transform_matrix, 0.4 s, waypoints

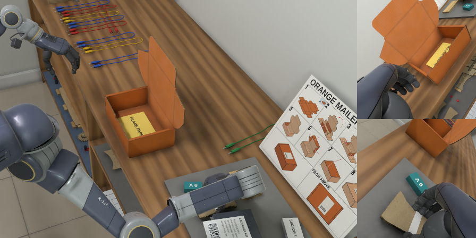R 470 -457 837, 0 0 -100, 43 90 0, 39, tips 16 19 124, 20 73 125, 4 72 125, -13 72 121, -27 68 109. L 501 204 981, 9 -11 -99, -62 77 -14, 57, tips 15 -10 124, 21 -83 125, 4 -82 125, -12 -84 122, -27 -85 109. Base. Camera -314 -895 1925, 61 45 -65, 62 -78 4
right matrix: -0.901 0.434 -0.002 0.470 0.434 0.901 -0.001 -0.457 0.002 -0.002 -1.000 0.837; gripper: 0.039; thumb: 0.016 0.019 0.124; index: 0.020 0.073 0.125; middle: 0.004 0.072 0.125; ring: -0.013 0.072 0.121; little: -0.027 0.068 0.109
left matrix: -0.775 -0.625 0.090 0.501 -0.631 0.768 -0.108 0.204 -0.002 -0.141 -0.990 0.981; gripper: 0.057; thumb: 0.015 -0.010 0.124; index: 0.021 -0.083 0.125; middle: 0.004 -0.082 0.125; ring: -0.012 -0.084 0.122; little: -0.027 -0.085 0.109
base: 0.000 0.000 0.000

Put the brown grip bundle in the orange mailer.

right matrix: -0.900 0.435 -0.001 0.470 0.435 0.900 -0.001 -0.456 0.001 -0.002 -1.000 0.893; gripper: 0.024; thumb: 0.016 0.031 0.122; index: 0.020 0.065 0.124; middle: 0.004 0.069 0.124; ring: -0.013 0.070 0.121; little: -0.028 0.069 0.109
left matrix: -0.775 -0.625 0.091 0.501 -0.631 0.768 -0.110 0.204 -0.001 -0.142 -0.990 0.981
